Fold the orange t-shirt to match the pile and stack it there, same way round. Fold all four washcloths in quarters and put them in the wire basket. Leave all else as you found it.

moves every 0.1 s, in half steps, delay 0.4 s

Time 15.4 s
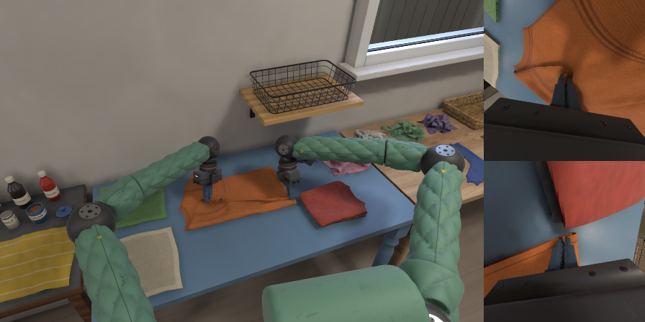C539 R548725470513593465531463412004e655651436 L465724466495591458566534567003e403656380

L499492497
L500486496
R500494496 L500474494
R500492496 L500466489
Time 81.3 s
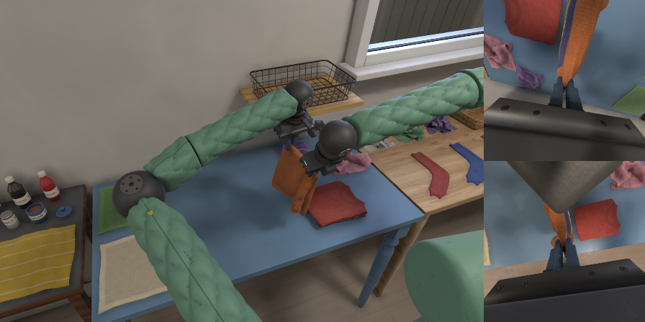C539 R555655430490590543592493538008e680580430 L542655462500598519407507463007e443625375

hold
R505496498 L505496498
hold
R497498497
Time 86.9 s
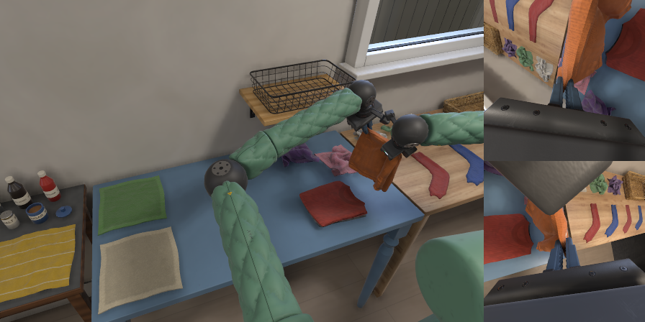C539 R629658461527577558579448532007e738606410 L616658492541584535421552468007e491640404

R509506499 L508506501
R505502498 L504502500
hold
hold
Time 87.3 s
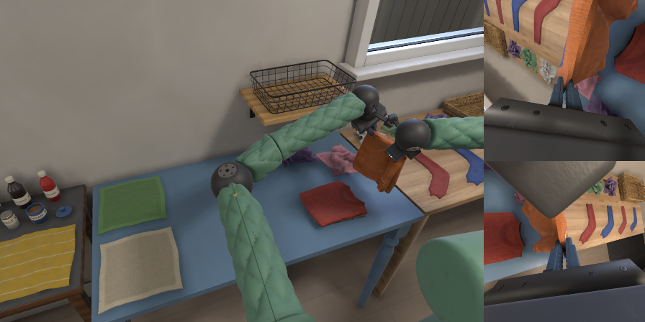C539 R634662463529575559577445532007e741611408 L621662494544583536422555469007e494643405

hold
hold
hold
hold
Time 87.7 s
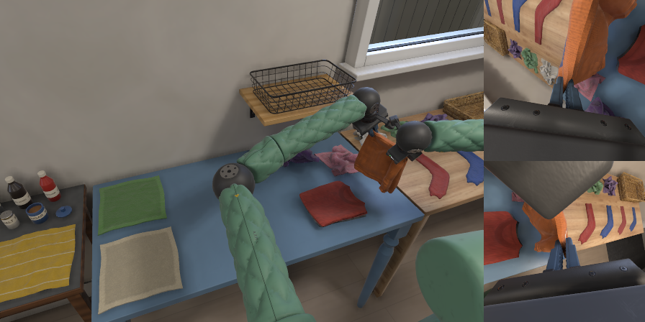C539 R636663463530575559577444531007e742612408 L622663495544582537423555469007e495644406

hold
hold
hold
hold
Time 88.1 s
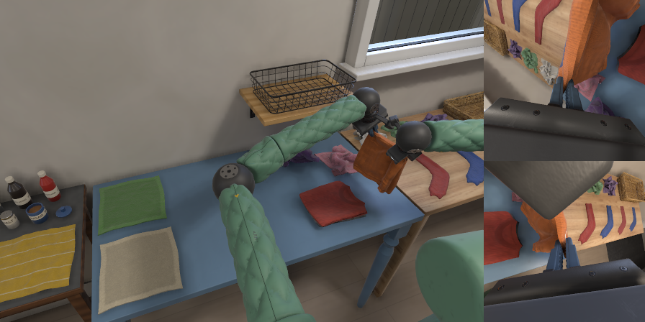C539 R636663463530575559577444531007e742612408 L622663495544582537423555469007e495644406

hold
hold
hold
R497500497 L500500496
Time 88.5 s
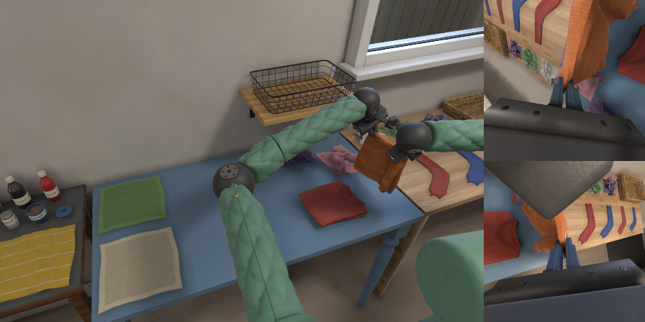C539 R636663463530575559577444531007e742612408 L622663495544582537423555469007e495644406

R495506496e494494504 L498506495
R493514495503500499500e490496509 L493516495499500497500
R489522494 L489522494
R484530492501500498500 L484530492501500496500
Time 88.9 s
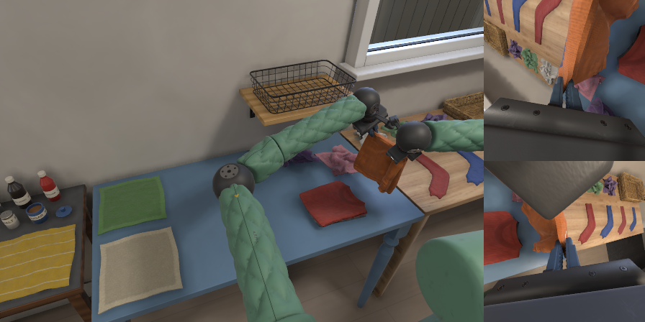C539 R636663463530575559577444531007e742612408 L622663495544582537423555469007e495644406

R480536490501500498500 L480536490e484530496
R476536489 L476536489501500496500e481530495
R475534486501500498500 L475532486
R470532484 L472532483
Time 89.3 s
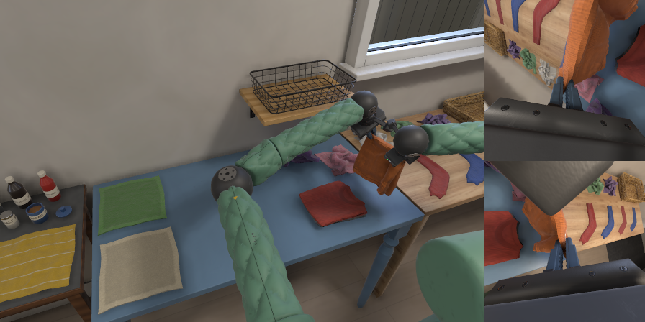C539 R635666463530574560577444531007e740611409 L621666495545582536423556469007e493647405

R466530483501500498500 L468530482501500498500
R464528482501500498500 L463528484
R462526482501500498500e446484535 L464526482501500498500
R462522482501500498500 L462522482501500498500
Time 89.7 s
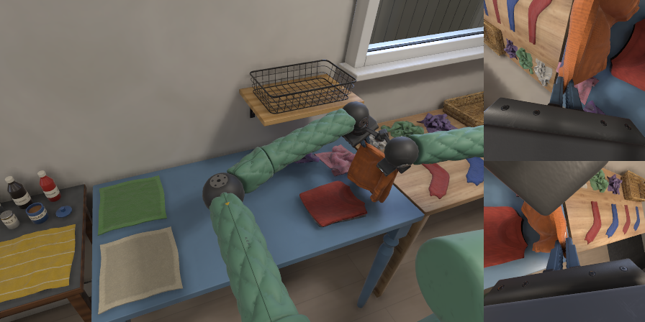C539 R630675461531574560576443531007e735610415 L616675493546580537424558469007e487652403

R462516482 L462518482501500498500
R460514481501500498500 L460514481501500498500
R458512480 L460512481e465516480
R456512480 L456510480501500498500
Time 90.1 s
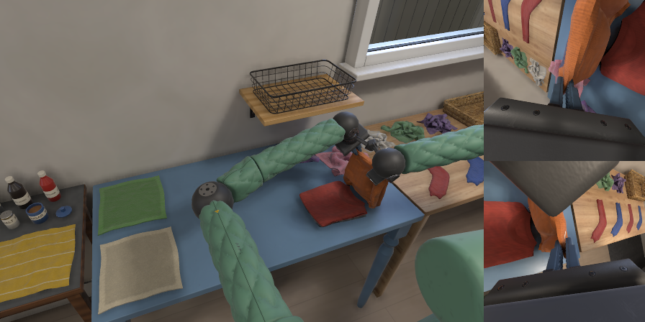C539 R622682458532573560575442530007e725606422 L609682490547580537425559470007e479657400

R456512480 L456510480
R458512480501500498500 L459514478501500498500
R458514480 L458516480501500498500
R458516480501500498500e434494529 L460516481
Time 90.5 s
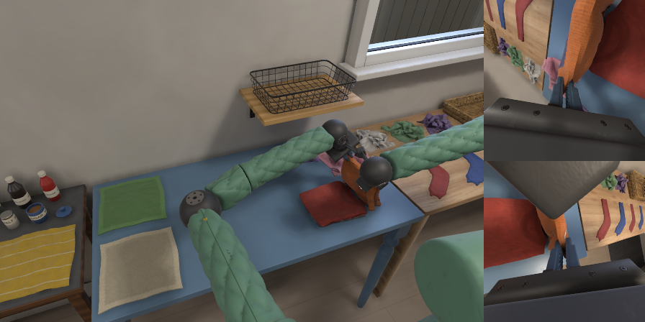C539 R614686455533572561575440530007e713603429 L601686486548579538426559470007e471661396

R460520481501500498500 L460516481501500498500
R460520481 L462518482501500496500
R460520481501500498500 L462520482
R462520482503500497500 L462522482501500498500
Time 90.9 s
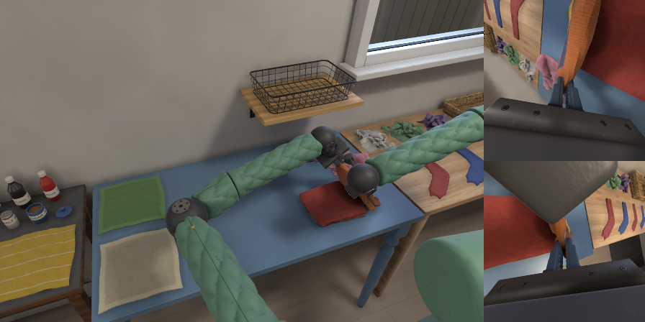C539 R605690451534572561574440529007e700601435 L592690482549579538426560470007e462664391

R462522482 L462522482501500498500
R462524482501498498500 L462524482501500496500e468522471
R462524482 L464524482e470522472
R464524482501500498500 L464524482
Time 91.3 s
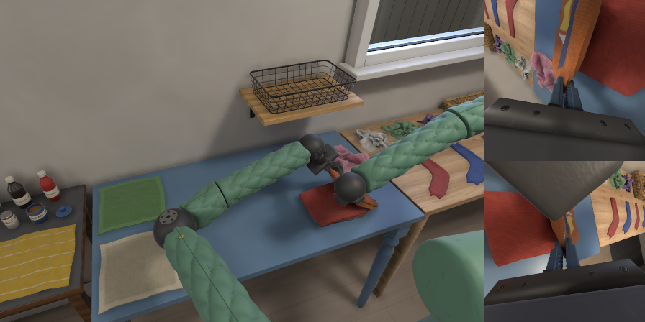C539 R596695448535571561573439529007e687600440 L583695479550578539427562470007e454669385

R464524482 L466524481501500498500
R464524482501500498500 L466524483
R466526483 L466526483501500498500
R468526484 L468524484
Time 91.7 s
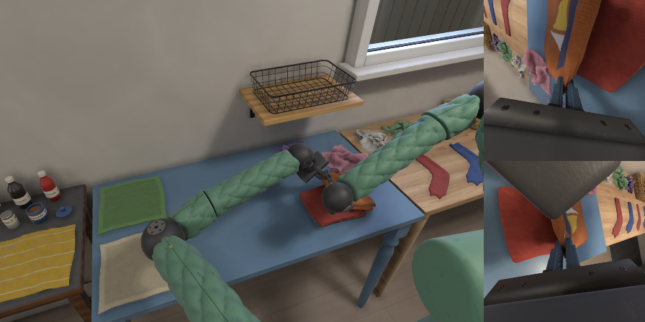C539 R588700444536570562572437529007e673602445 L575700476551576539428563470007e447672379

R469524486 L470524484
R473522488e452516510 L473522488
R479518488e459514506 L478518490
R483514489e467518507 L484514492
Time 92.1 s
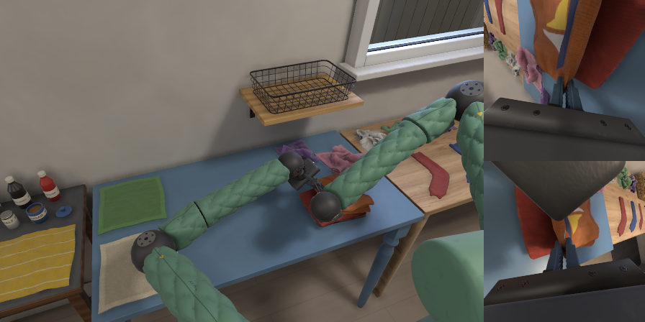C539 R581706441537569562571436528007e661605449 L568706473552576539429564471007e441677373

R488510493 L488510491
R493504495 L494504493
R495502496 L495502496
hold
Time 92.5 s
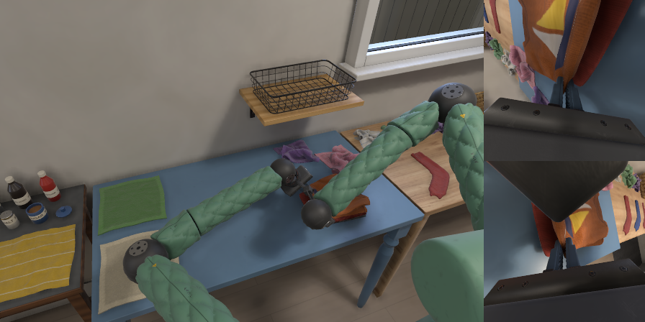C539 R575712439537569562571436528007e651608451 L562712470552576539429564471007e437680368

hold
L501498498
R501498498501500498500
hold
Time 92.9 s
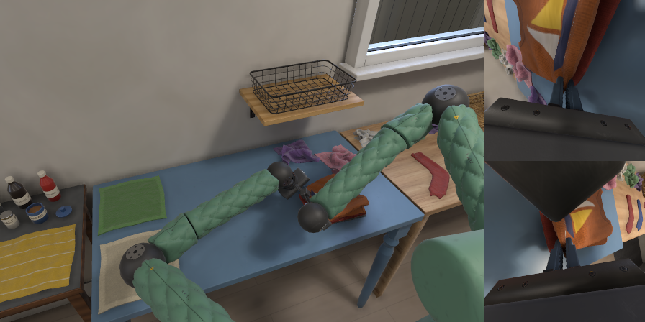C539 R573714438537569562571436528007e648609451 L560714469552576539429564471007e436680366

hold
hold
R503496499 L503496499
R504498500
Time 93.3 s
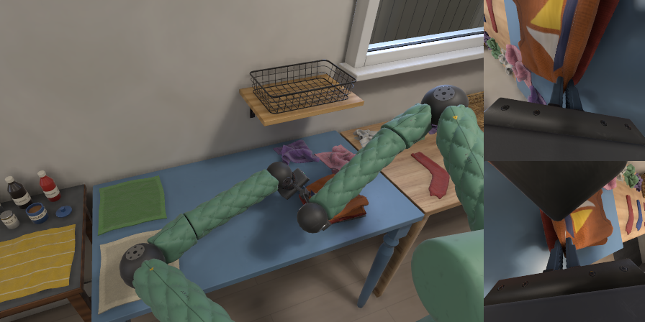C539 R573714438537569562571436528007e648609451 L560714469552576539429564471007e436681366

R503498499 L503498499
hold
hold
hold
R498498495 L498496495
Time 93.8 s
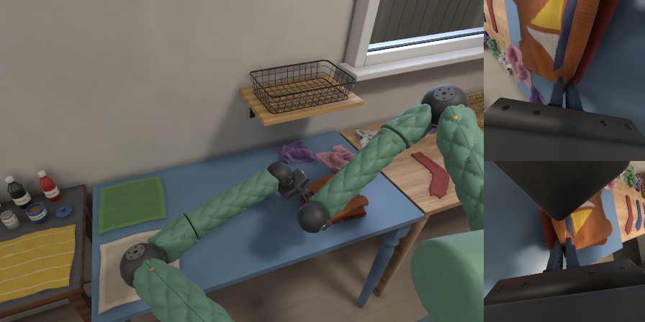C539 R573714439538569562571435528007e648609451 L560714469552576539429564471007e436681366

R493498491 L495498492
R491498490 L491498490
R490498492500500500497 L491498490
R492498493 L492498493
R494498493500500500507 L494498493500500500508
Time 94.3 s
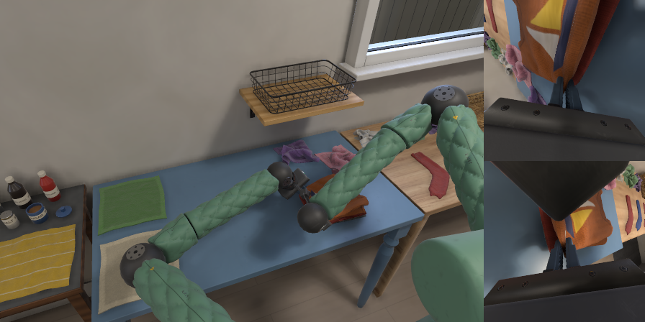C539 R573714438538569562571436528007e648609451 L560714469552576539429564471007e436681366

R496496494 L495496496
R497494497500500500520 L497494497500500500514
R497494497 L499492497
R497492497500500500504 L497492497500500500504
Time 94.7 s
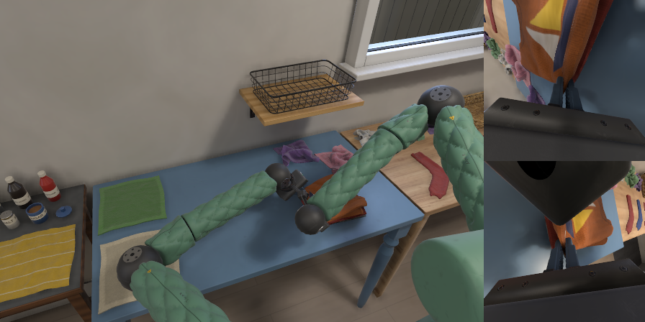C539 R571714437537569562571436528006e645610452 L558714468552576539429564471007e434681364

R493490495 L493492495
R489490494 L489490494500500500503
R483488489 L485488490
R479486488502500501505 L479486488502500501503
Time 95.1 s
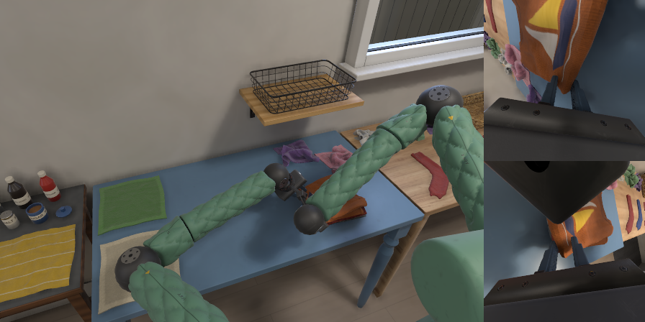C539 R570714436538569562571436528026e644610452 L557713467552576539429564471026e433681364

R477484487 L474484488
R476484489 L476482489
R478480490496500505500 L480480490499500504500
R482478491494500511500 L482476491497500509500
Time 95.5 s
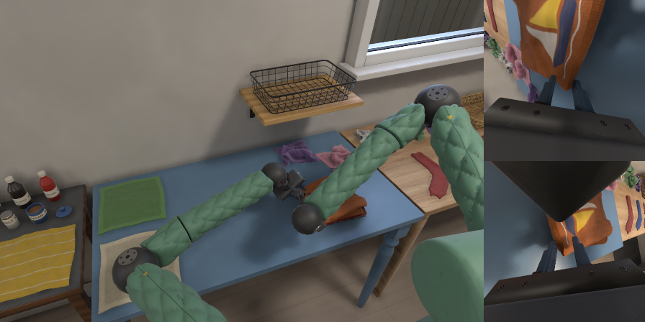C539 R568712435537569562571436528030e642609451 L555712466552576539429564471033e432680362

R486474493493502512500 L486472491495502513500
R486470493493502512503 L486470491495502513503e502466511
R486468493493502512500 L486468493495500513500e502464511
R486466491493500512504 L486466493495500513504e504466512
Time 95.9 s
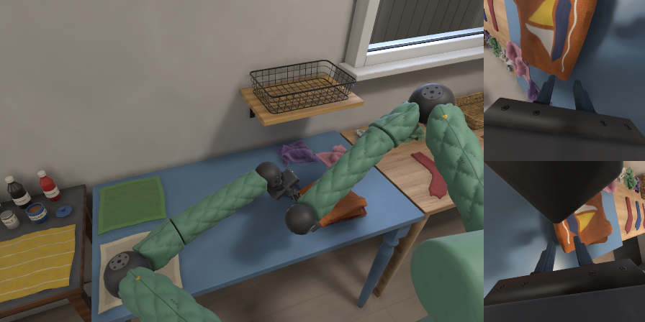C539 R562709433537569562572437529035e638608451 L549709464551576540428564471036e429678358

R488466491493500512500 L488464493495500513500e504464512
R489468494494502511500 L489468494496500511500e508474514
R493474495495502507500 L493474495497500509500e507484511
R495482496499500504500 L495484496e507492509
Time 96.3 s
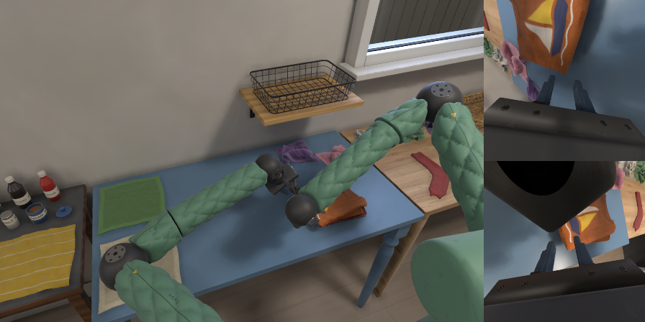C539 R559703432531576558578445531038e643606450 L546703463544582537423556469039e428670360

R499492497499500502500
L499496497
hold
hold
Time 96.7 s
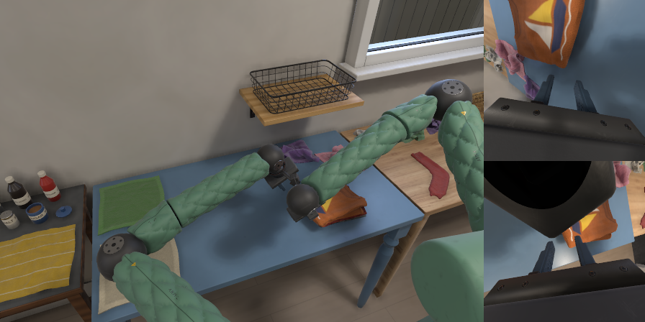C539 R556697431526580555582452532039e648604449 L543698462538586534419549468040e428663361

R499496504499500502500 L497496497497498501500
R495496513500500504500 L489496494496496500500
R490498526500502511500 L476494489493494502500
R484500537499504515500 L463492486490490503500
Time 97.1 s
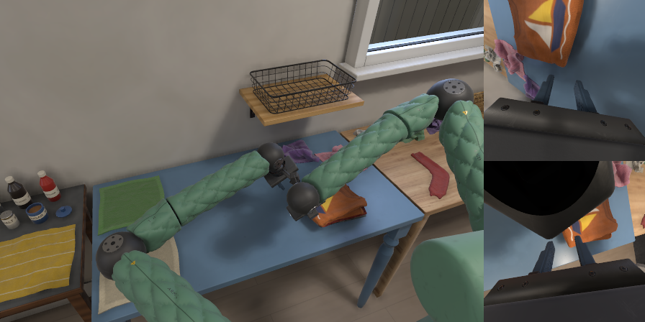C539 R556696431525580554582453532039e648604449 L543696462537586534418548468040e428662361

R480498552499506519500 L447488482488486504500
R476498564498506523503e536526507 L436490478484482503497
R475500572499506525500 L428490475482480504500
R474500576498506527500 L427490473482480504500
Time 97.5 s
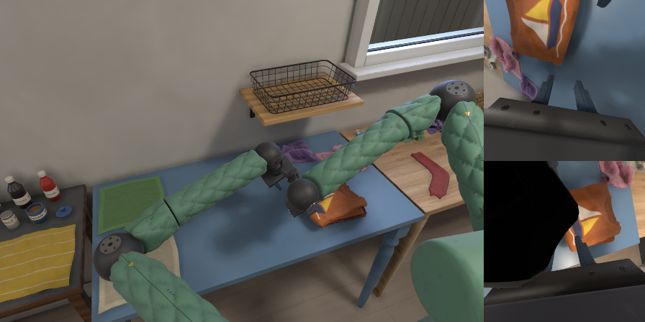C539 R554696435521582553585458532039e650605450 L539696460535588532419546463040e427661360

R476500576499506525500 L424492474482480504500e481484471
R478502575501506522500 L422492473481480506500e480482469
R485506575501506515500 L421492473479478505500e483486472
R490508578501506513500 L421492473480478503500e486492475
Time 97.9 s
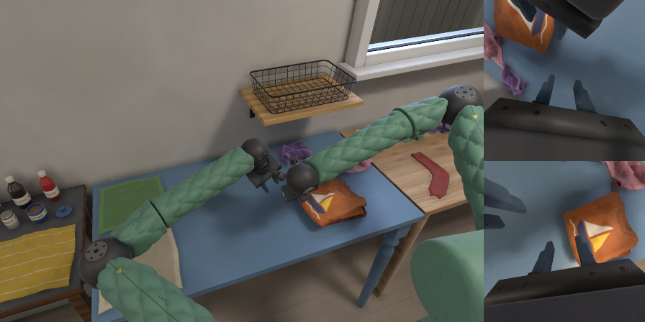C539 R549697449510585552592473528042e659609451 L525694456529592525424538447037e422658354

R497518576500506511500 L424498474482480504500e486496475
R504520582501506509500 L422496475481478506500e486496475
R508520582503506510500 L426494475485478507500e488492476
R512528581502506511500 L422498473488474508500e484492468
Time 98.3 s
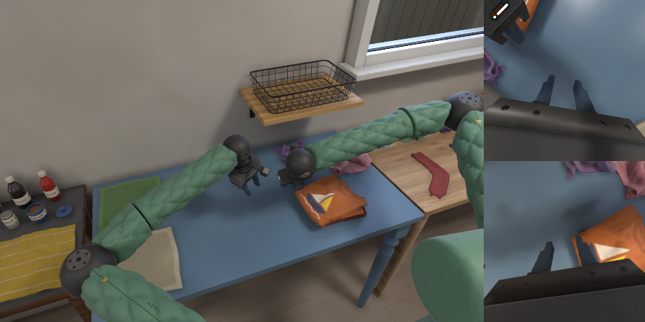C539 R545698466500586551596486523042e665615452 L508693451523596516433528431037e417654345

R513530580500506511500 L422500473493474508500
R512530581501506509500 L420502474495472509500
R510532576502504507500 L424504476492474510500
R507530573502504507500e491532507 L425506477492474510497e488496476
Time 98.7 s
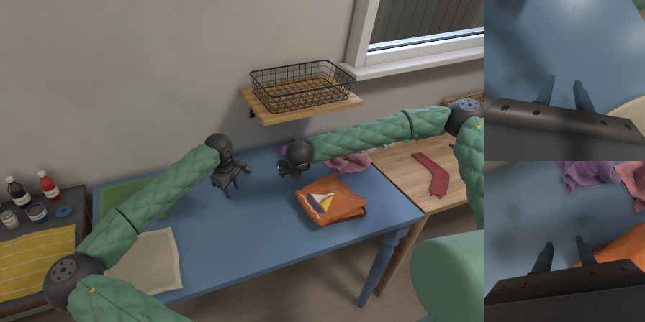C539 R546703484497586552598493519042e669621452 L491693446517598507444516418037e412651338

R507534573e484530509 L424506474494472511500e491496471
R506532570 L426506475494474511500e490500475
R505530562 L434506477495478509500e494502481
R505528551 L445508482495480507500e496502488
